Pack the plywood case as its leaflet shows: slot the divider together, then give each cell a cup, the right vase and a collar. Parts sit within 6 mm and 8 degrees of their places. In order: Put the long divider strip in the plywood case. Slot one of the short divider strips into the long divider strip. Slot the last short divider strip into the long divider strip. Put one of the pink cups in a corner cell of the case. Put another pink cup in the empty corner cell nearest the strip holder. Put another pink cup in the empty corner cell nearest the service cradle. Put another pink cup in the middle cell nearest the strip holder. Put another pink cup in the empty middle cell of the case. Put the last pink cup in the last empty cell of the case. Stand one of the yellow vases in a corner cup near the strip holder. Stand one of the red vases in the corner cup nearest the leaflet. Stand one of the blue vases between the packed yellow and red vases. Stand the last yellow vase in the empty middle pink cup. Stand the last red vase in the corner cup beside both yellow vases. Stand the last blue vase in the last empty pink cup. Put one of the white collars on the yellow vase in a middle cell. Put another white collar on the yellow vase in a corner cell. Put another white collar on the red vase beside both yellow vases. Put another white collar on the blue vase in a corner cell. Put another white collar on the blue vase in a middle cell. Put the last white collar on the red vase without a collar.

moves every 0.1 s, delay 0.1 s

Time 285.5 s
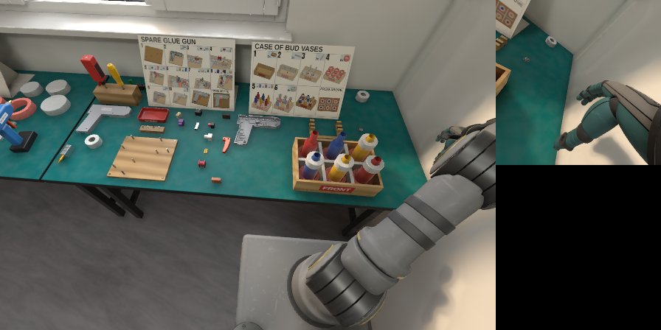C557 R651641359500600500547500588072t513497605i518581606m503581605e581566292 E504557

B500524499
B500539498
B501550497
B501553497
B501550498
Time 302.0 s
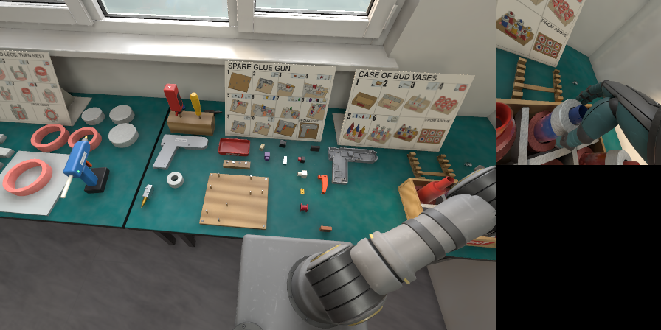C557 R680654335499600502572499569069t512499604i518580606m504580605e595580287 E504557

R496454505500495500500
R481463522500491500500t500499500
R464480541500486500500
R451497556499483500500
R446504562499482500500
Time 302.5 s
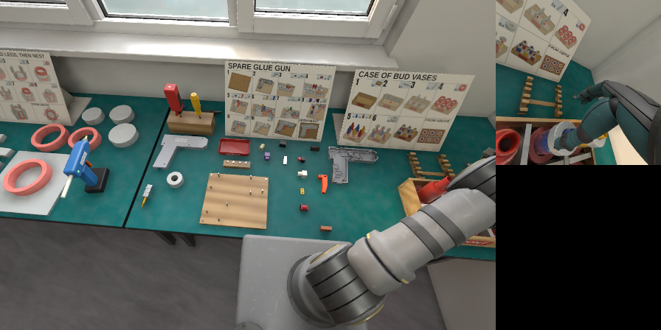C557 R670641346499600502561499579072t513497604i518582606m504582605e590573289 E504557

R445507563499483500500
R444507563500483501500
R443508561500483501500
R440508558500482500500
R437508555500482500500
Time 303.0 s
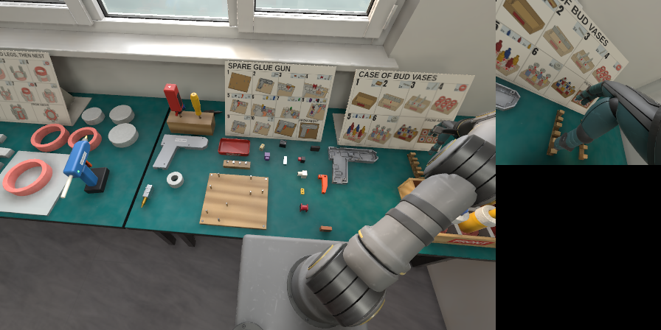C557 R646645372499600501539500592072t513497604i518582606m504582605e583573298 E504557

R434508551500483500500
R431508546500483500500
R428508542500483500500
R427507539500483500500
R426507537500483500500
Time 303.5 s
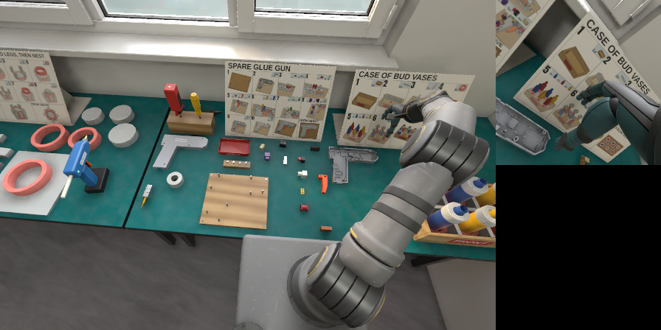C557 R616648392499600500514500599072t513497604i518582606m504582605e575573305 E504557

R425507535500482500500
R423507532500482500500
R422508527500482500500
R420508522500483501500
R419508517500483501500
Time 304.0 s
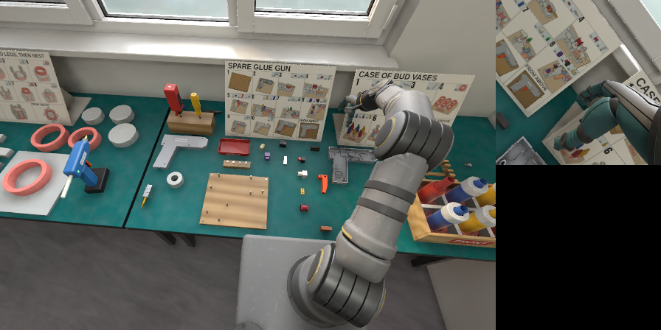C557 R583652405499600500488500599072t513497604i518582606m504582605e567574311 E504557

R418507513500483500500e474499510
R418507509501483500500e473500510
R417507506501483500500
R417508503500482500500
R417508500500482500500
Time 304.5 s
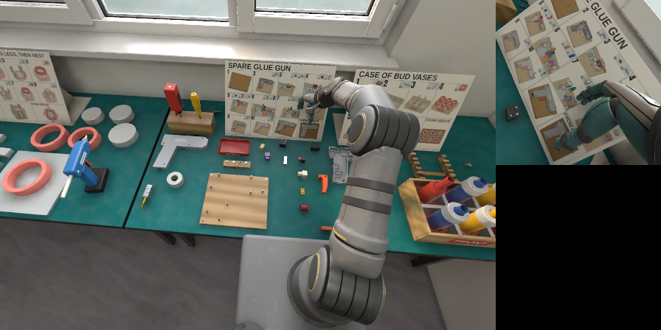C557 R547655408499600500463500593072t513497604i518582606m504582605e555574315 E504557

R418508496500482500500
R418507491500483501500
R419507485500483501500
R420507480500483500500
R421508476500483500500
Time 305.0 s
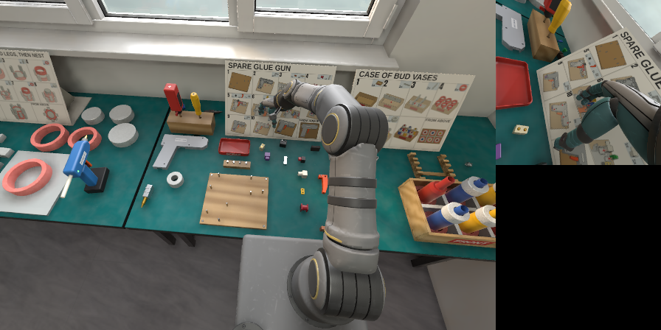C557 R512658404499600500440500580072t513497604i518582606m504582605e544575317 E504557

R421508474500483500500
R422508471500483500500
R424507469500482500500
R426507464500482500500
R428507460500482501500
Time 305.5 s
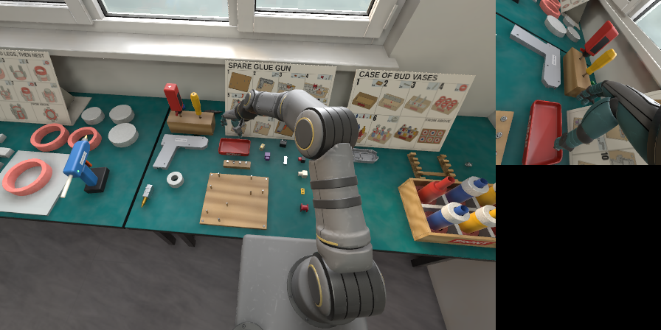C557 R478662391500600500421500562072t513497604i518582606m504582605e532576317 E504557

R431507455500483501500
R434507451500483500500
R437507448500483500500
R438507446500483500500
R438508446500483500500
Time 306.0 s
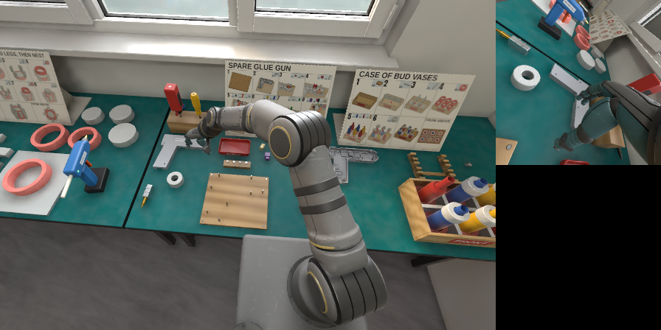C557 R450665370500600500408500540072t513497604i518582606m504582605e521577314 E504557

R441510448500483500500
R453518458500484500500
R468525471500486501500
R484521485500491501500
hold
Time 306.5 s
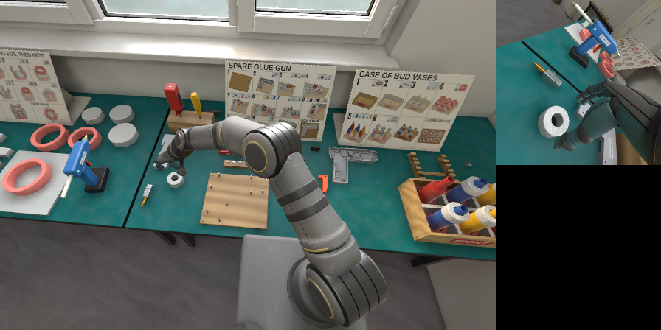C557 R431673353500600500402500519072t513497604i518582606m504582605e511584313 E504557

hold
hold
R501500500
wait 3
R502499499
hold
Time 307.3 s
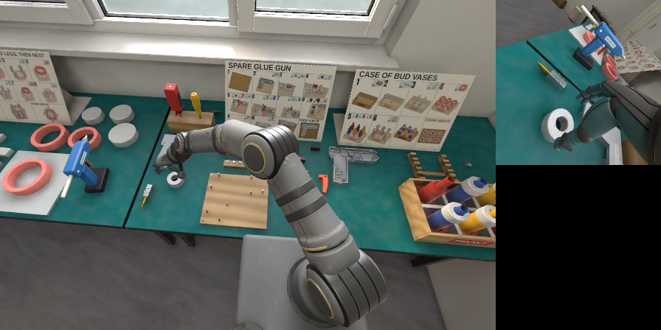C557 R431674353500600500402500518072t513497604i518582606m504582605e511585313 E504557

hold
hold
R500510503
R500520504
R500526504
R501523503
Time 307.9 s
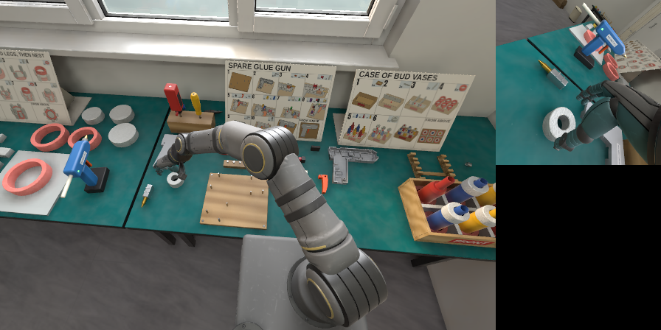C557 R431678354500600500402500518072t513497604i518582606m504582605e511589315 E504557

R501519501
R501516500
R501511500
hold
hold
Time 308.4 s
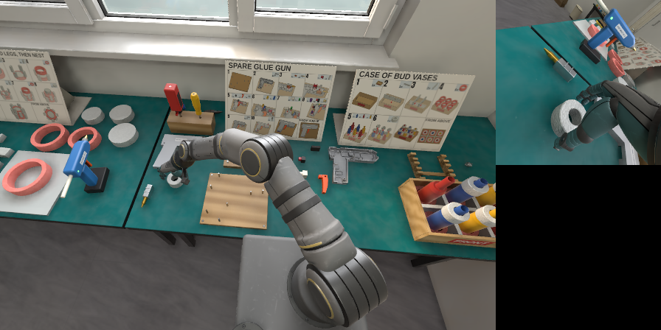C557 R431686354500600500402500518072t513497604i518582606m504582605e510594316 E504557

Rt500503500i500499500m500498500
Rt500505500i500496500m500495500
Rt500505500
Rt500505500i500497500m500495500
Rt500505500i500497500m500495500
Rt500505500i500497500m500495500
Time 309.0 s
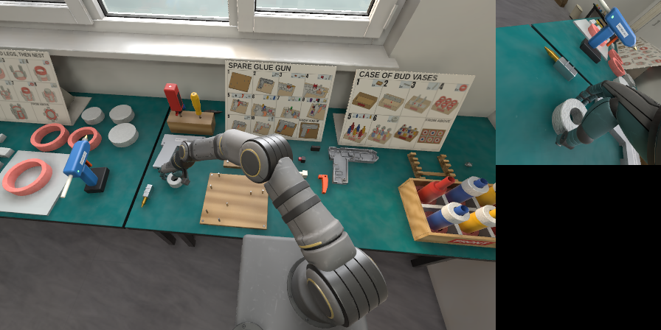C557 R431686354500600500402500518061t513503605i518578606m504576605e510594316 E504557

Rt500505500i500497500m500495500
Rt500504500i500497500m500495500
Rt500499500i500497500m499500500
Ri500497500
Ri500497500
Ri500497500
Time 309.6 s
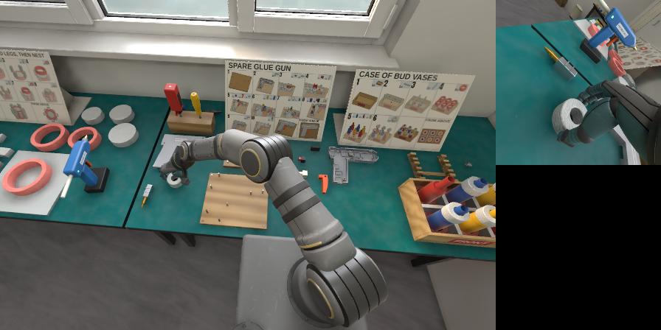C557 R431686354500600500402500518055t513505605i518572606m503573606e510594316 E504557

Ri500497500
Rt500504500i500500499m500499500
Rt500509500i500498500m500497500
hold
Ri500495500m500497499
Rm501496499
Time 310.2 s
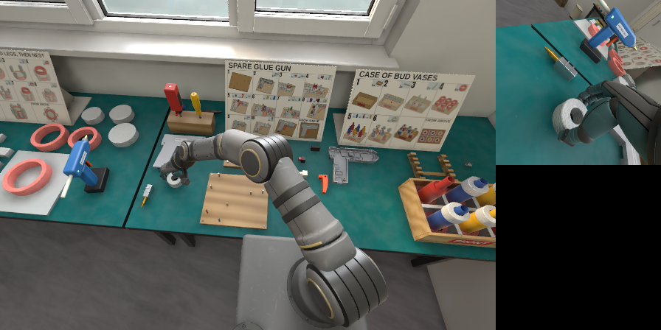C557 R431686354500600500402500518052t513507605i518572606m503572606e510594316 E504557

hold
hold
R501485500
R501470500500501500500
R501452500500502500500
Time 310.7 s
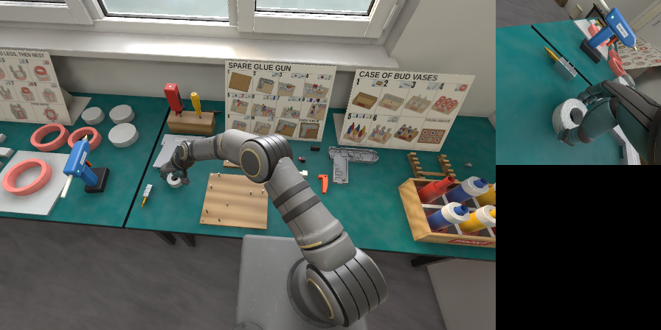C557 R431684354500600500402500518052t513507605i518571605m504571605e511591315 E504557

R503445502500504500500e503460485
R517450512500508500500e508462487
R532463524499512500500
R547478535499514500500
R554486540499514500500
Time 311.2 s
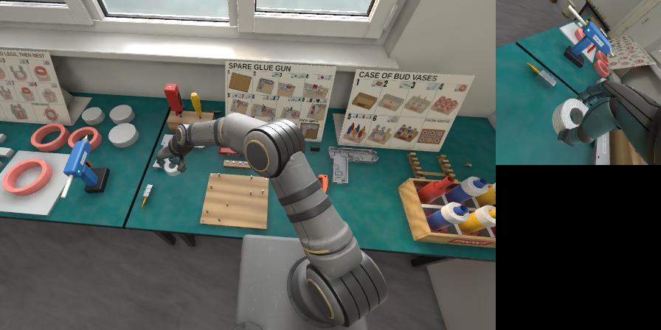C557 R437665359500600500404500528052t513507605i518571605m504571605e516577312 E504557

R556490542500514500500
R557492542500515500500
R558492541500515500500
R560492539500515500500
R562491536500515499500
